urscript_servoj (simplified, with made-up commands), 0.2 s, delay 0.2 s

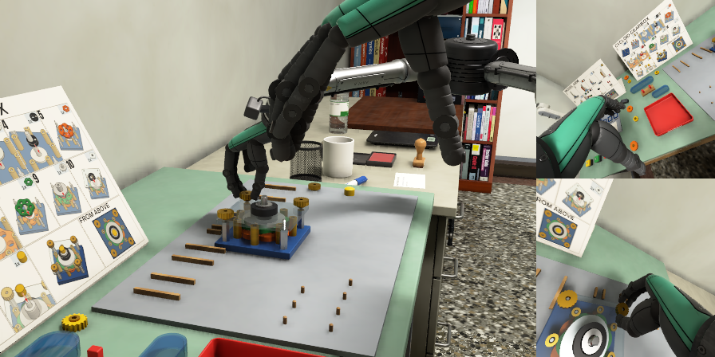R joints 114 52 -100 93 -120 72 -108, 661 -275 79, -1 0 -100, 90 -43 -1, 19, tips 15 29 124, 24 62 125, 6 63 125, -9 41 57, -21 41 52. L joints 114 82 -51 126 93 -101 43, 423 292 307, 0 0 -100, -100 0 0, 96, tips 15 12 123, 21 -106 124, 4 -106 125, -13 -107 122, -28 -104 102. Torso joints 130. Base. Camera 401 732 408, 21 -94 -28, -98 -22 1
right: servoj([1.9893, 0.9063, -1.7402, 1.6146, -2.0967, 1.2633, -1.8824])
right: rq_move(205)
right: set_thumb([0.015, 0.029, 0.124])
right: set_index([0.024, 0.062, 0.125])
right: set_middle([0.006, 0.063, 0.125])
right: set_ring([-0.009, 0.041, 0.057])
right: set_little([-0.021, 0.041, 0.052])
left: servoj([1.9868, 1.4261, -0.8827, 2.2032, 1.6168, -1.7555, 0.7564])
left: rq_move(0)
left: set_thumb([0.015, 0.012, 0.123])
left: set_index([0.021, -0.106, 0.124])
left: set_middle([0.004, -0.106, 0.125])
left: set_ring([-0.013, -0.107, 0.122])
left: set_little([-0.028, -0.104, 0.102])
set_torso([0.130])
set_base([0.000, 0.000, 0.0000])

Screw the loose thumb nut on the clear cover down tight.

right: servoj([1.9453, 0.5816, -1.7100, 1.2529, -2.0539, 1.7809, -1.1776])
right: rq_move(245)
right: set_thumb([0.016, 0.047, 0.118])
right: set_index([0.022, 0.054, 0.123])
right: set_middle([0.006, 0.054, 0.122])
right: set_ring([-0.010, 0.042, 0.056])
right: set_little([-0.021, 0.041, 0.051])
left: servoj([1.9874, 1.4244, -0.8826, 2.2025, 1.6168, -1.7564, 0.7572])
